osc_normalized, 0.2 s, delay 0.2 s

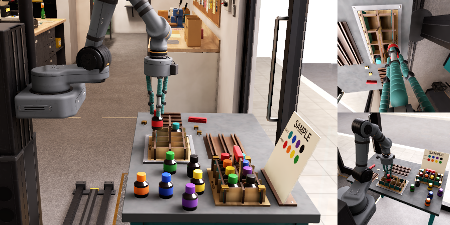R 444 -11 145, -1 0 -100, -77 -64 1, 26. Base. Camera 442 -1533 620, 3 95 -30, 100 -2 2

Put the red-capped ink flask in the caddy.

[0.050, 0.104, -0.070, 0.000, 0.000, 0.000, 0.67, 0.000, 0.000, 0.000]
